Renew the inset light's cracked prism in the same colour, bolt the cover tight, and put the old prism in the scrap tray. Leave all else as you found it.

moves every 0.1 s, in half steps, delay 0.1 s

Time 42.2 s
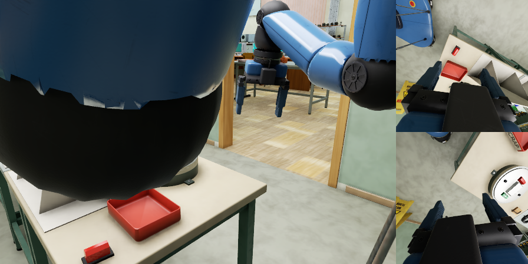C518 R539547427491599509400491501094e564513348 L440540348496599513413490549094e490505281

hold
B500499501
B498497502
B496494504
R502500501 B495491506
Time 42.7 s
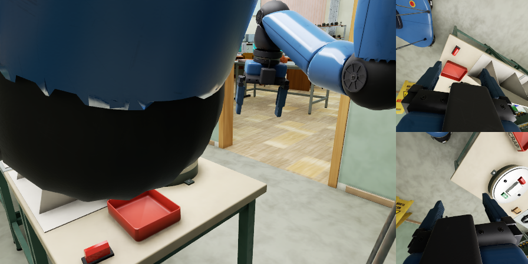C518 R539547427491599509400491501094e564513348 L440540348497599514413490549094e491505281

B493488509
B491485511
B490482513
B489479514
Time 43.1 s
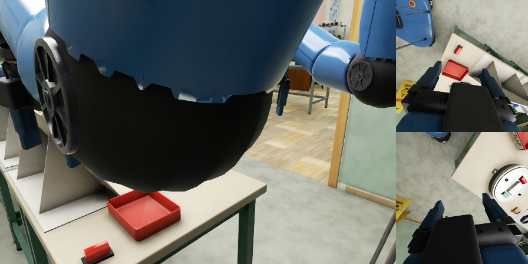C518 R540547430491599509400491498094e568513352 L445540348496599513412490546094e496505282

B487477516
B485475518
B484472520
B483469522
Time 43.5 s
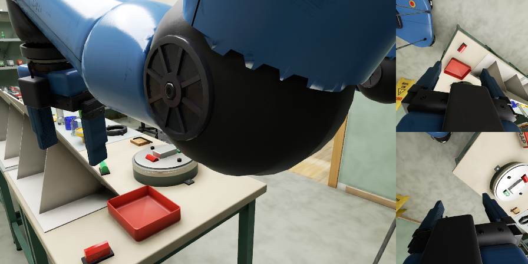C518 R543547436490599508401491492094e574513358 L452540349495599513409490541094e506505286

B482467523
B481466524
B480464526
B479462527
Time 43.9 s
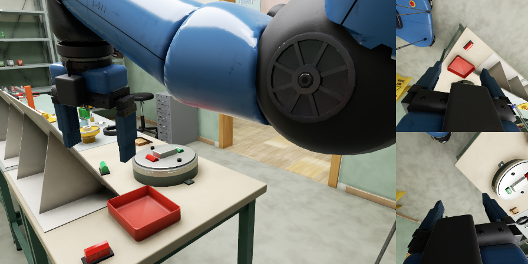C518 R547547445490599507402491484094e586513372 L463540351494599513406490534094e524505293

B478461528
B478460529
B477458530
B477457530
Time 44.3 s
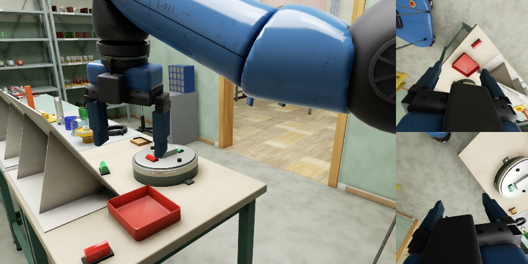C518 R550547454489599507403491476094e593513382 L474540353493599512404490526094e537505299

B476456531
B476456531
B476456531
B476456531
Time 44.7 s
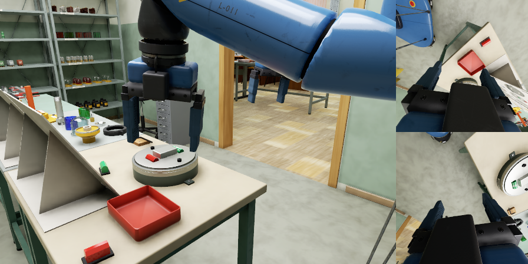C518 R553547465489599505406491467094e602513398 L486540358492599511402490517094e554505310

B476457531
B477457530
B477457530
B477458530
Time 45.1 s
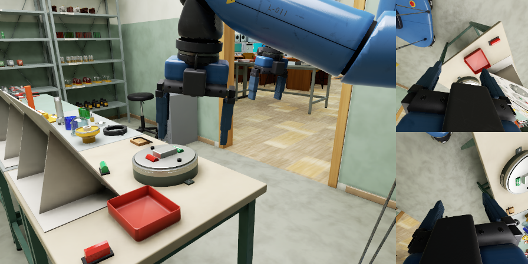C518 R554547476488599504409491458094e610513414 L498540364491599511401490507094e571505322

B477460529
B478461528
B479462527
B480463526
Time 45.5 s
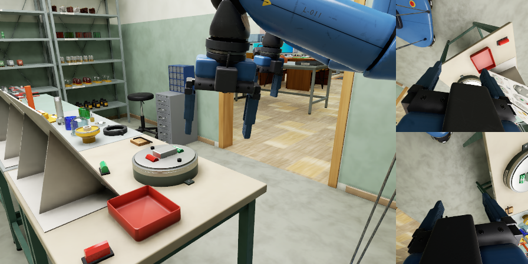C518 R555547487488599503414491451094e615513430 L509540370490599510400490498094e585505335

B481466524
B482468523
B483469522
B484471520
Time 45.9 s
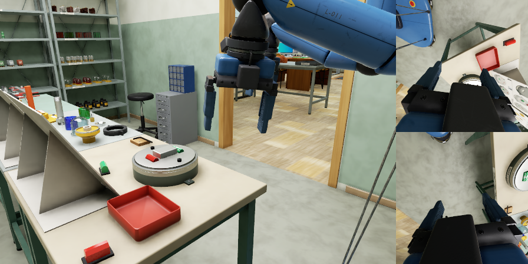C518 R554547496488599502418491444094e619513444 L517540376489599509401490491094e596505347

B485474518
B487477517
B489480515
B490483513
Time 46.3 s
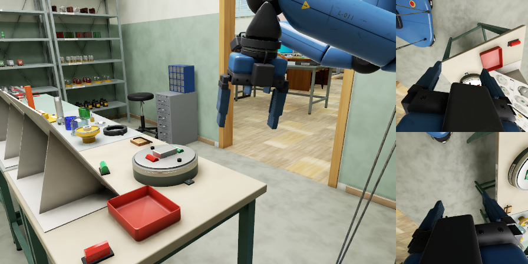C518 R553547503487599501421491439094e621513457 L524540381489599508402490485094e605505359

B491485511
B493487509
B495491506
B496494504
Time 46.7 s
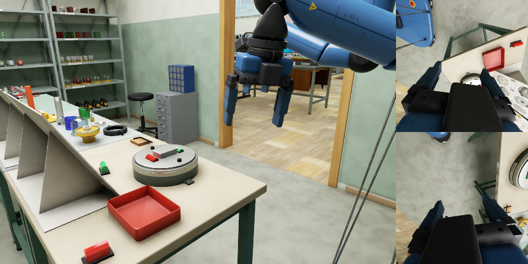C518 R553547506487599501423491437094e622513461 L527540383489599508402490482094e608505363

hold
B500498502
B501495503
B501490505
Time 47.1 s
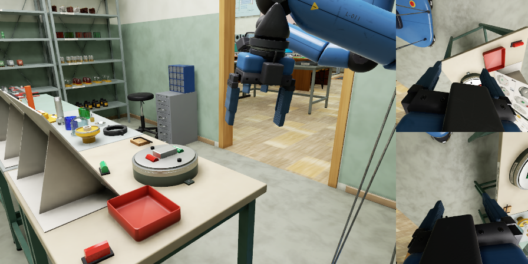C518 R552547507487599501423491437094e622513463 L527540384489599508402490482094e609505364

B502485507
B504479510
B505474513
B505470515
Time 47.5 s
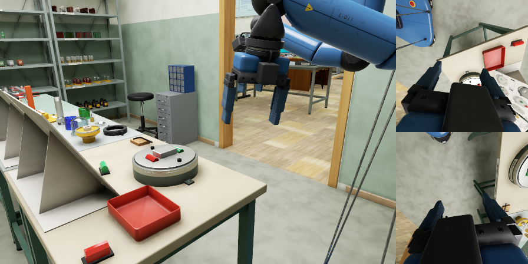C518 R547546511487599501425491435094e619513468 L525540387488599508403490479094e608505369

L498500501 B506466517
B507461520
B508457522
B508454524
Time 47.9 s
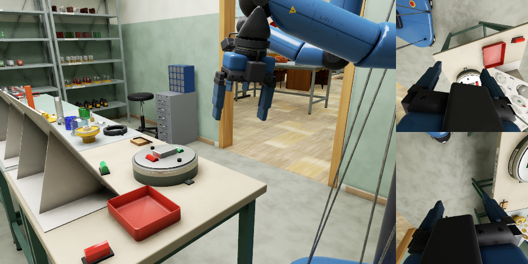C518 R535547520487599500429491430094e610513481 L521540395488599507404490474094e604505381

B509451526
B509448527
B510444528
B511442529
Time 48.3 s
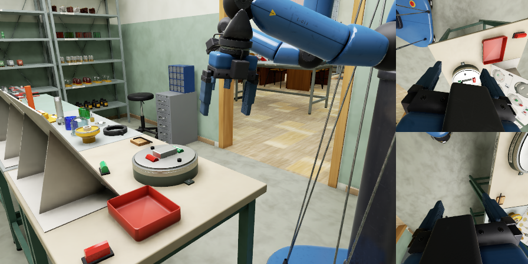C518 R518547531487599499435491425094e596513497 L514540406487599506407490466094e599505397

B511441530
B511440531
B512438532
B512437532
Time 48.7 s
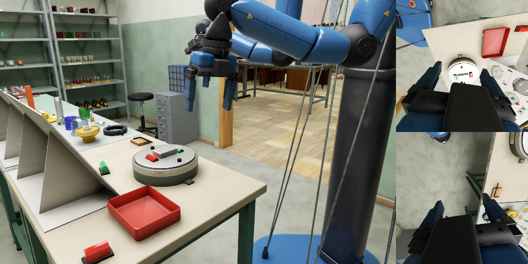C518 R494547544487599498443491418094e573513521 L503540419487599505411490456094e587505422

B512438532
B512439532
B511439531
B511440530
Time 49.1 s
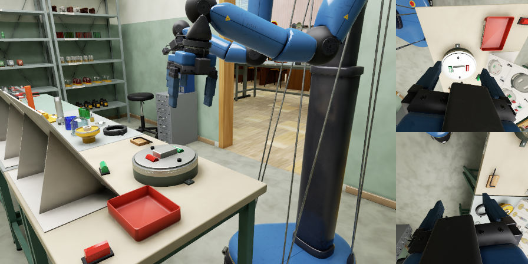C518 R470547553488599496451491413094e551513538 L491540429487599503415490447094e575505441

B511442530
B511443529
B510446528
B509449526
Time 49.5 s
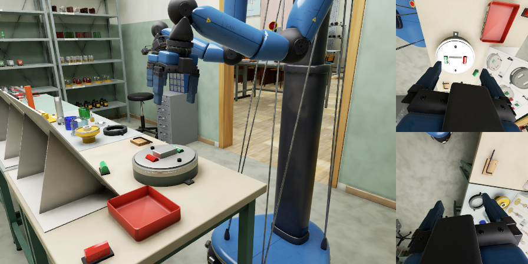C518 R450547559488599495458491410094e535513548 L482540437486599502420490441094e565505453

B508452524
B508455523
B507460521
B506464519
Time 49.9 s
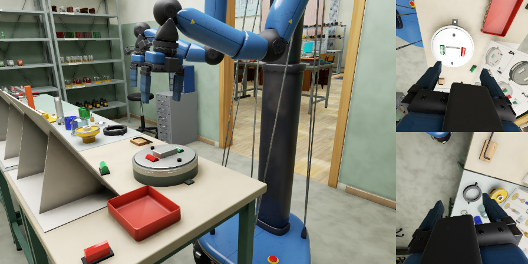C518 R432547563489599495465491407094e516513559 L472540444486599501425490435094e554505467

B506468516
B505473514
B504478512
B503482509
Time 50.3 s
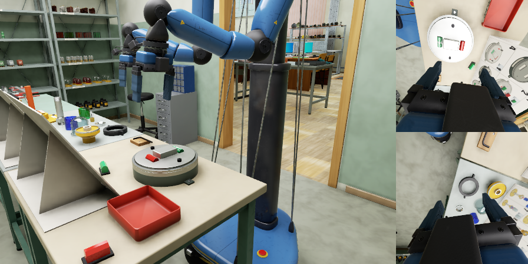C518 R418547565489599494470491405094e501513566 L465540448486599500428490431094e544505476

B502487506
B501493504
hold
hold
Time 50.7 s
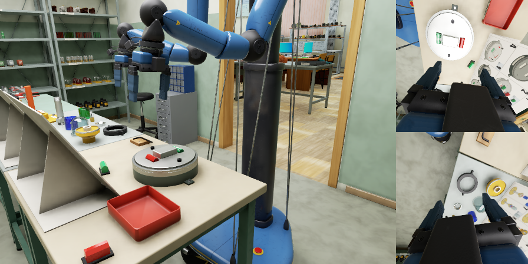C518 R415547565489599494472491405094e498513567 L463540449486599500429490430094e542505478

R505496484498514500468 L504500500496522502460
R505496472494528502500 L502502504492546502460
R506496460490542502500 L500504510490568502460
R508494452488552500500 L500504512486584501500
